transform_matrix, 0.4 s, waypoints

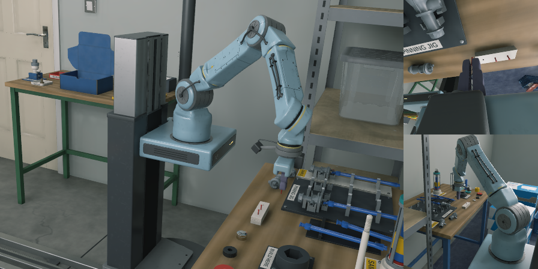R 488 -379 76, 0 0 -100, 0 -100 0, 3. Base. Camera 639 -1493 566, -32 89 -31, 93 36 7
matrix: 1.000 0.003 0.003 0.488 0.003 -1.000 0.005 -0.379 0.003 -0.005 -1.000 0.076; gripper: 0.003
base: 0.000 0.000 0.000

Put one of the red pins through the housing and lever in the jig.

matrix: 1.000 0.003 0.004 0.572 0.003 -1.000 0.005 -0.334 0.004 -0.005 -1.000 0.077; gripper: 0.000
